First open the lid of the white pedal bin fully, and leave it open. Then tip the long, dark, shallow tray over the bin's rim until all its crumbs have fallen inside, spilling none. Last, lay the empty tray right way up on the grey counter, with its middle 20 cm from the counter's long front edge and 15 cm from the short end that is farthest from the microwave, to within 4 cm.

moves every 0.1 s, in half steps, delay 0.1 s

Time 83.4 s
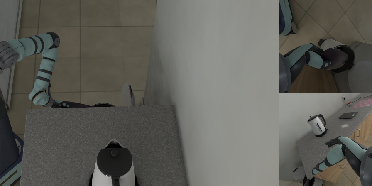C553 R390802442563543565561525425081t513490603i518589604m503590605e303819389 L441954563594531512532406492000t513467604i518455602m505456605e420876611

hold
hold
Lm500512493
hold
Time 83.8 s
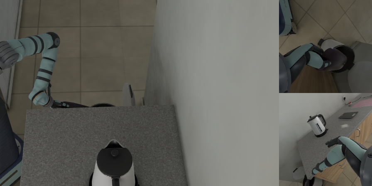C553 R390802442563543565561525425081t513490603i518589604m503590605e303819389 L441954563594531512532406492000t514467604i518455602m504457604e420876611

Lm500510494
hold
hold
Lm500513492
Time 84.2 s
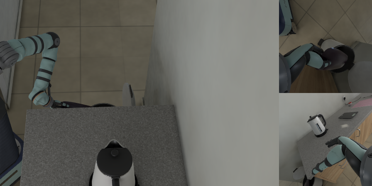C553 R390802442563543565561525425081t513490603i518589604m503590605e303819389 L441954563594531512532406492000t514467604i518455602m504456605e420876611

hold
Lm500512493
Lm501507496
hold
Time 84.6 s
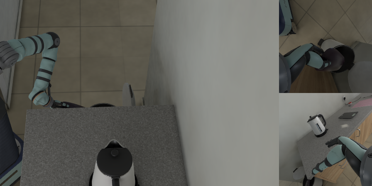C553 R390802442563543565561525425081t513490603i518589604m503590605e303819389 L441954563594531512532406492000t513467604i518454602m502457604e420876611

hold
hold
hold
hold
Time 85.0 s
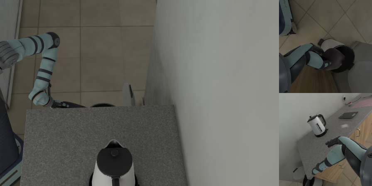C553 R390802442563543565561525425081t513490603i518589604m503590605e303819389 L441954563594531512532406492000t513466604i518454602m502457604e420876611

hold
hold
hold
hold
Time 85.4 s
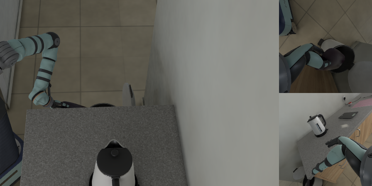C553 R390802442563543565561525425081t513490603i518589604m503590605e303819389 L441954563594531512532406492000t513466604i518454602m502457604e420876611

L439616493499502548500
L398694489497502581500t499477489i500509496m502507497
L477536497501502519500t499477489i499511496m502508497
L575348508506502443500
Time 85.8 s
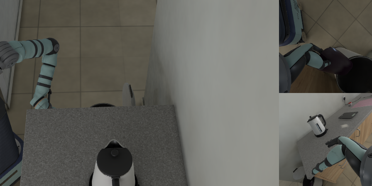C553 R390802442563543565561525425081t513490603i518589604m503590605e303819389 L430977562581558511559419492000t512466603i518453603m502456604e419885606

L571354509505500444500i499512495m502511494
L516458502501500482500
L446604495496500541500t501475488i500512495m503511495
L407678489492500573500i499511495m503510495
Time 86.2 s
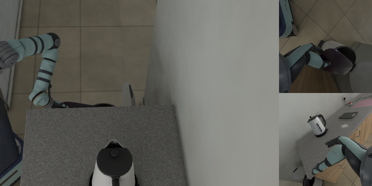C553 R390802442563542565561525425081t513490603i518589604m503590605e303819389 L440956563593534511535407489000t511466604i518455603m501456605e420877610

L481528497497500514500i498510496m503511495
L574348510506500443500
L569352510507500445500i499512494m502512493
L516458502502500484500t501474487m500516490
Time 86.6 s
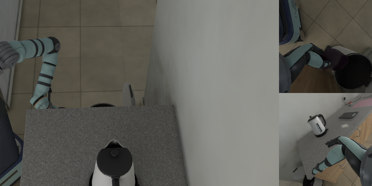C553 R391802442563543565561525425081t513490603i518589604m503590605e303819389 L438961563590541511543410489000t511467604i517455603m505455606e421879609

L446604495496500541500
L408678489492500573500t504475488i499510495m502514492
L481528497499500513500
L574348510504498442500
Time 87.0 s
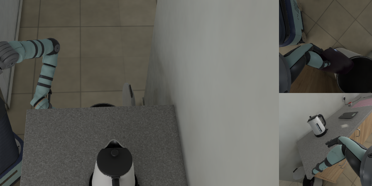C553 R390803442563543565561525425081t513490603i518589604m503590605e303819389 L430977562581558510559420491000t510467604i518454603m503457605e420885605

L579350512498494449500
L546430507488490488500
L535474505479484511500t503474487i500511495m502511494
L539478505470480521500
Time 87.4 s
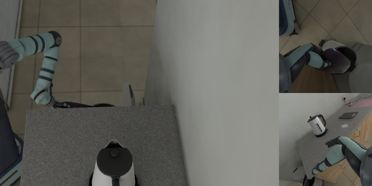C553 R390802442563542565561525425081t513490603i518589604m503590605e303819389 L443953563592537513538408495000t511467604i517455603m503457605e423872610

L544472507463476524500
L546468511459470526500i498509496m503509496
L548466510457468527500
L548464510457468527500m503510495
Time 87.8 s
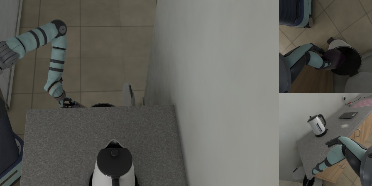C553 R391802442563543565561525425081t513490603i518589604m503590605e303819389 L451950565583554517550416522000t512467605i519456603m501458605e431851610

L546462511457466527500i499510495m501513492
L543458510458464524500m500515490
L540456512463466520500m499516489
L536456513466466517500m500514491
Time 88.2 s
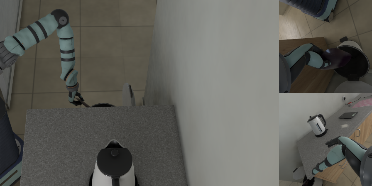C553 R391802442563543565561525425081t513490603i518589604m503590605e303819389 L461943567563576515553444564000t512467604i518456603m505457606e435830604

L531454513467466518500m501512493e510452468
L530444514464462517500i499511495m502511494e509452459
L526432515462460518500e506452458
L527420517461458516500
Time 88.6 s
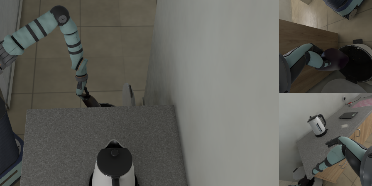C553 R391802442563543565561525425081t513490603i518589604m503590605e303819389 L469934569548587508538471588000t512467604i517455603m503457605e437819596

L519412518462460514500t503474487i500512494m503509495
L509406520465464510500
L501412519470472506500
L495430513475482502500m501513492
